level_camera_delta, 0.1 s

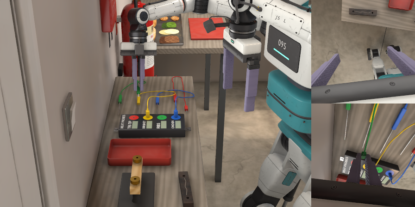R -77 757 1612, -2 95 -32, 99 6 13, 11. L 207 563 1143, 0 100 0, -26 0 97, 128. Base. Camera 865, -1 46 89, 100 2 0

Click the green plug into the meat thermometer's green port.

R522478483518497503489 L500500500500500500500 B500500500
